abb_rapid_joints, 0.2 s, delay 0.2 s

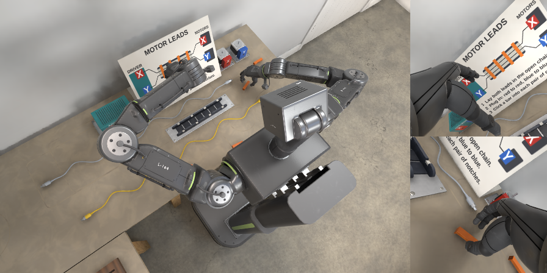R joints 2 74 -20 131 50 -53 29, 412 -270 42, 0 0 -100, 93 38 0, 31, tips 13 17 105, 20 61 105, 5 61 105, -9 34 56, -18 33 50. L joints 123 37 -101 121 81 -80 85, 467 76 287, 0 0 -100, -100 0 0, 81, tips 13 11 103, 20 -89 104, 5 -90 105, -9 -34 56, -18 -33 50. Torso joints 676. Base. Camera 11 350 1133, 25 -25 -94, -58 -81 6
T_ROB_R: MoveAbsJ [1.8,74.5,-19.9,131.2,49.8,-53.4,28.5], vmax, fine, tool0;
T_ROB_R: g_MoveTo 31.4;
T_ROB_R: Set_thumb [12.8,17.3,104.5];
T_ROB_R: Set_index [19.8,61.4,105.5];
T_ROB_R: Set_middle [5.2,61.2,105.2];
T_ROB_R: Set_ring [-8.5,33.5,55.6];
T_ROB_R: Set_little [-18.1,33.0,50.3];
T_ROB_L: MoveAbsJ [123.2,37.1,-100.8,120.8,80.5,-80.4,84.8], vmax, fine, tool0;
T_ROB_L: g_MoveTo 80.6;
T_ROB_L: Set_thumb [12.7,10.6,103.2];
T_ROB_L: Set_index [19.8,-88.9,104.3];
T_ROB_L: Set_middle [5.3,-89.5,105.3];
T_ROB_L: Set_ring [-8.5,-33.8,55.6];
T_ROB_L: Set_little [-18.1,-32.7,50.5];
Set_torso [675.6];
Set_base [0.0,0.0,0.0];

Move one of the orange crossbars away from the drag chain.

T_ROB_R: MoveAbsJ [0.5,71.8,-22.0,128.4,46.4,-51.4,26.9], vmax, fine, tool0;
T_ROB_R: g_MoveTo 18.0;
T_ROB_R: Set_thumb [12.8,23.7,104.6];
T_ROB_R: Set_index [19.8,52.3,105.5];
T_ROB_R: Set_middle [5.2,53.5,105.2];
T_ROB_R: Set_ring [-8.6,33.6,55.7];
T_ROB_R: Set_little [-18.1,33.3,50.5];
T_ROB_L: Set_thumb [12.6,10.4,103.3];
T_ROB_L: Set_index [19.9,-89.0,104.3];
T_ROB_L: Set_middle [4.8,-89.5,105.3];
T_ROB_L: Set_ring [-8.6,-33.5,55.6];
T_ROB_L: Set_little [-17.9,-32.5,50.4];
Set_base [0.2,-0.1,0.0];
